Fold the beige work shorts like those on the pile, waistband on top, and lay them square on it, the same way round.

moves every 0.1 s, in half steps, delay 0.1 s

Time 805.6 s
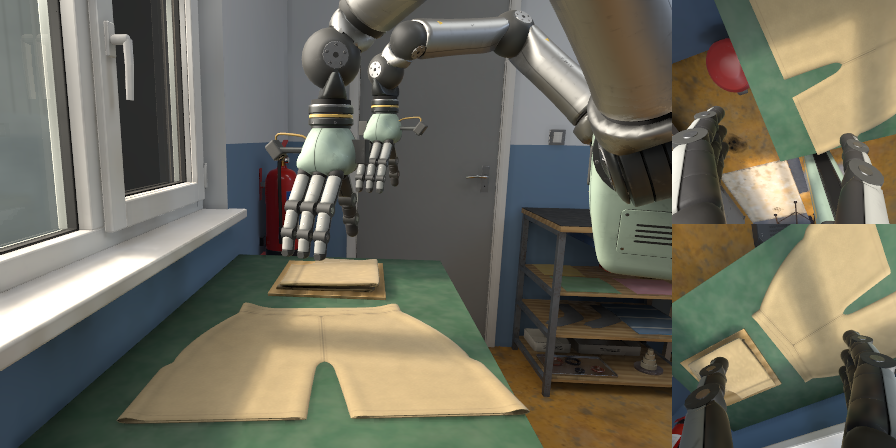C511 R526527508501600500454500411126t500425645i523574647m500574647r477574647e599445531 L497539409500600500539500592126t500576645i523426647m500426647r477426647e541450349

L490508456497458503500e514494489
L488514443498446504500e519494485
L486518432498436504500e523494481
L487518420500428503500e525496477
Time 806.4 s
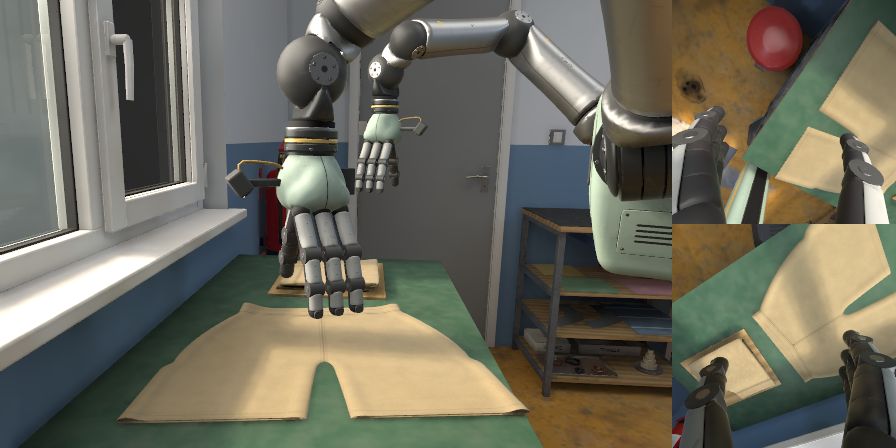C511 R526527508501600500454500411126t500425645i523574647m500574647r477574647e599445531 L492547377499600498442501581126t500576645i523426647m500426647r477426647e553449337

L514528412501416502500e528504475
L517530417501420502500e527506476
L519530425501428502500e525506477
L521528434502434499500e522508480
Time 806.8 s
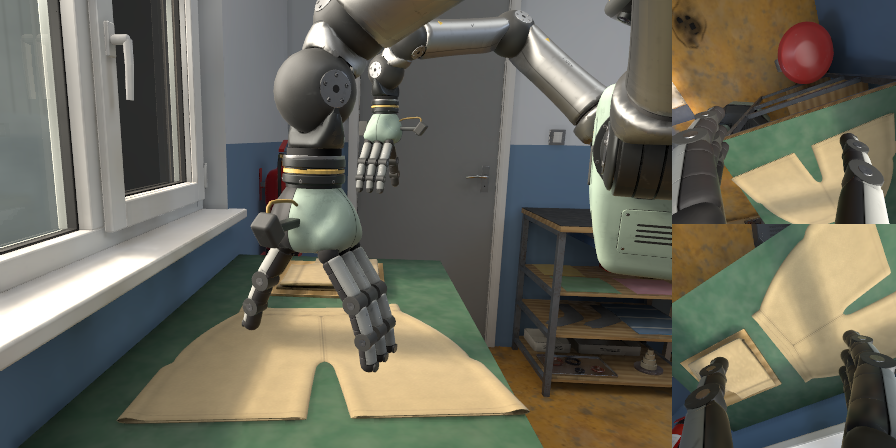C511 R526528508501600500454500411126t500425645i523574647m500574647r477574647e599445531 L495554358499600499406500534126t500576645i523426647m500426647r477426647e560450331

L523524446502442499500e517508483
L520520458500454500500e514506486
L516516469500466500500e510506490
L513510482502478499500e505504493
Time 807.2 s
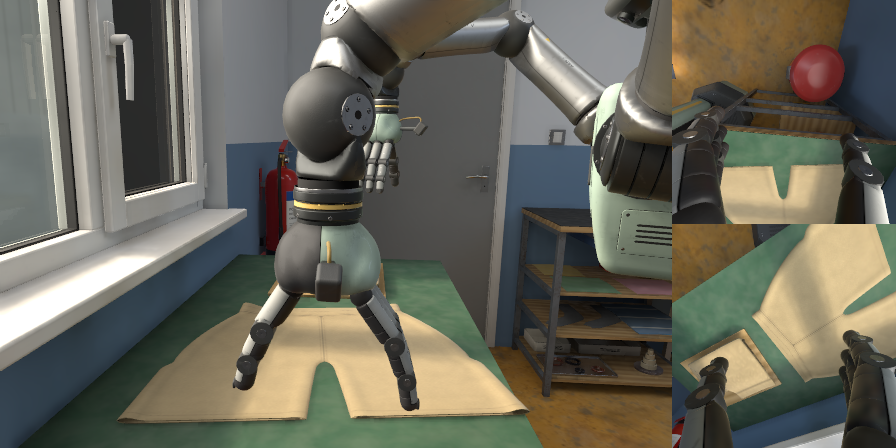C511 R526528508501600500454500411126t500425645i523574647m500574647r477574647e599445531 L499559348500600500400500498126t500576645i523426647m500426647r477426647e564451327

L508502491500490500500
hold
hold
L504498502500500500500
hold
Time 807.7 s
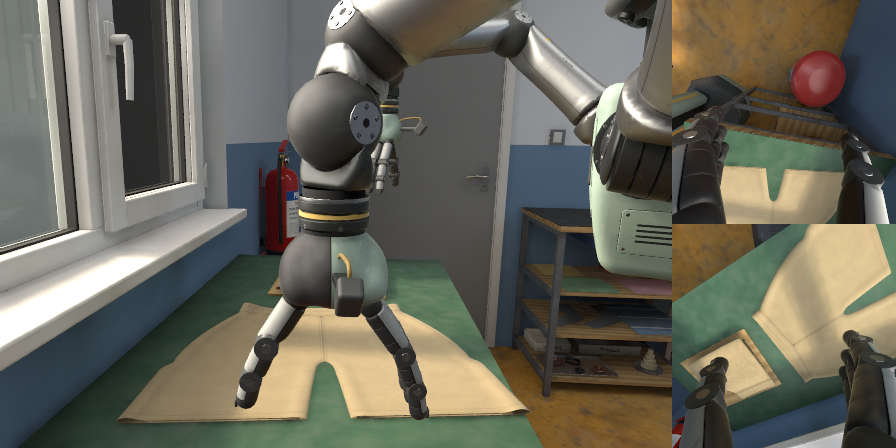C511 R526528508501600500454500411126t500425645i523574647m500574647r477574647e599445531 L499560347500600500400500493126t500576645i523426647m500426647r477426647e565451327

B503498503
B512494512
B524488524
B536483535
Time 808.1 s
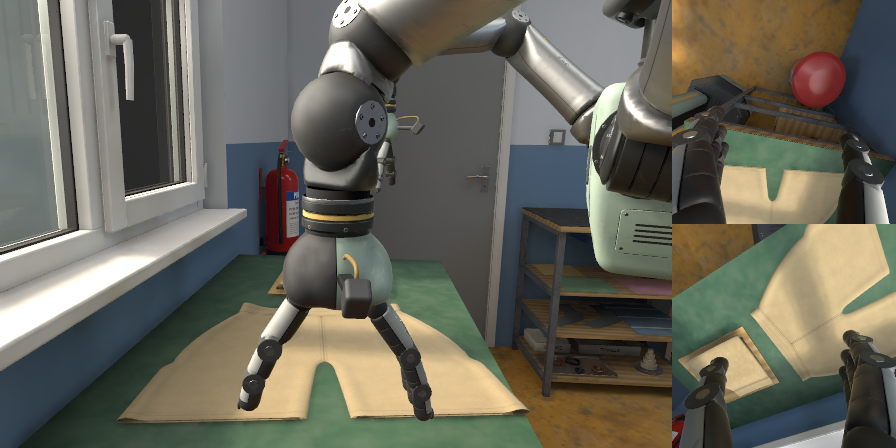C511 R521527508501600500458500409126t500425645i523574647m500574647r477574647e592446534 L500560345500600500401500490126t500576645i523426647m500426647r477426647e565451329

B545478543
B550476548
B551476549
B547478547
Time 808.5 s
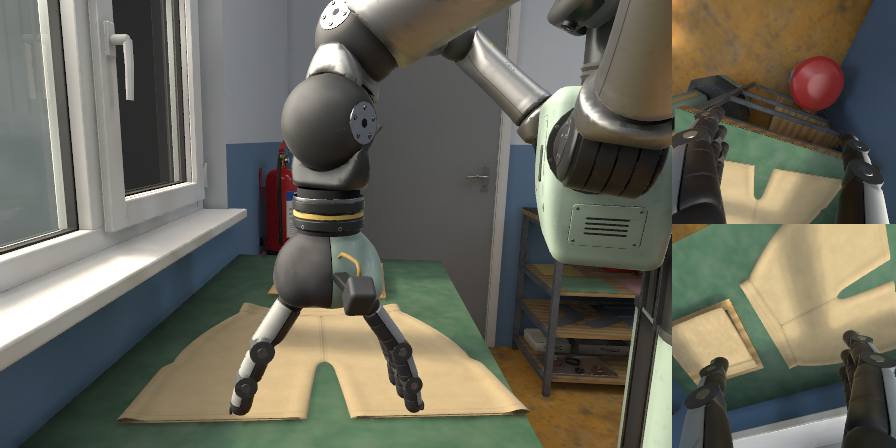C511 R496528510501600500471500404126t500425645i523574647m500574647r477574647e563446545 L498560346500600500403500476126t500576645i523426647m500426647r477426647e566452338

B540482540
B530486531
B519491519
hold
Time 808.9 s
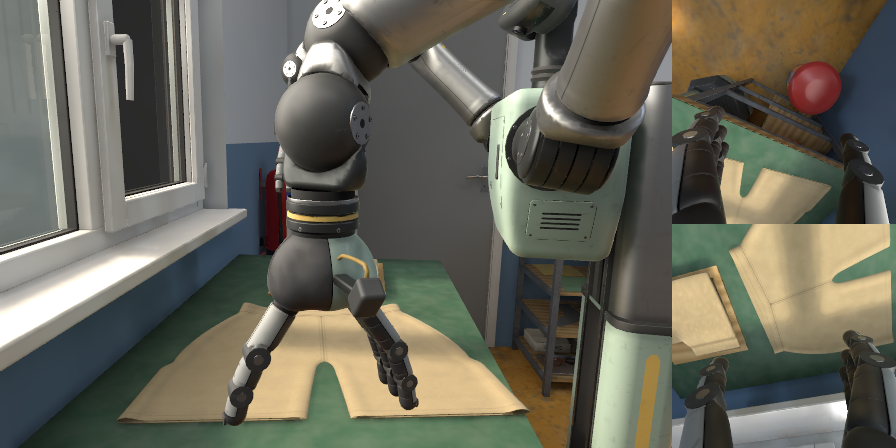C511 R479528508501600500480500402126t500425645i523574647m500574647r477574647e544445549 L497560345500600500406500467126t500576645i523426647m500426647r477426647e567451344

hold
hold
hold
hold
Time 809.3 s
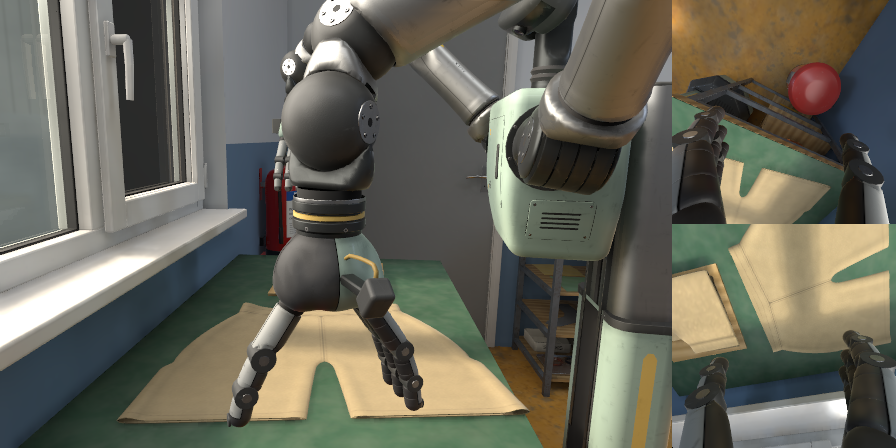C511 R480527507501600500480500402126t500425645i523574647m500574647r477574647e543445549 L499560344500600500406500466126t500576645i523426647m500426647r477426647e567451343

hold
hold
hold
hold
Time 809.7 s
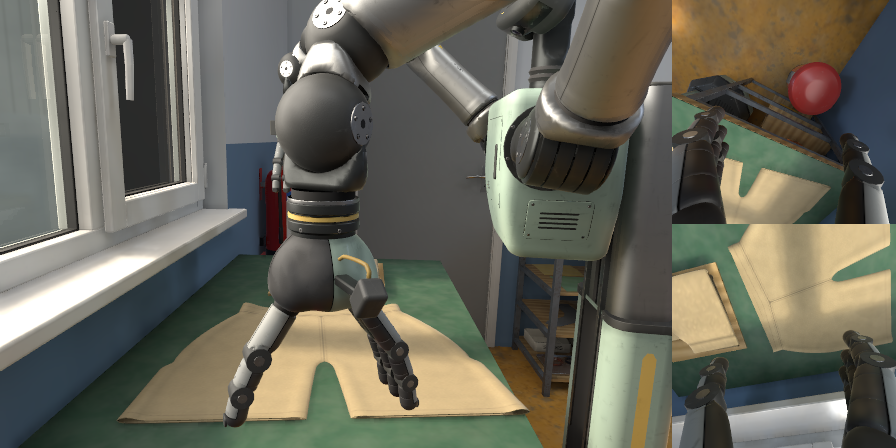C511 R480528508501600500480500402126t500425645i523574647m500574647r477574647e543445549 L498560345500600500406500466126t500576645i523426647m500426647r477426647e566451344

hold
hold
hold
L505500503503496500500
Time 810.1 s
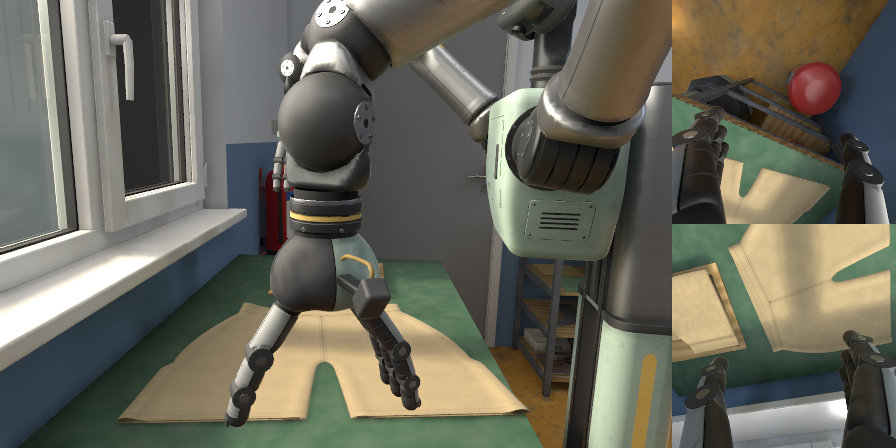C511 R480528508501600500480500402126t500425645i523574647m500574647r477574647e543445549 L498560345500600500406500466126t500576645i523426647m500426647r477426647e566451344

L507504505506492501500
L509506505508490501500
L511508507508488501500e511522481
L510510512511486501500e512528477
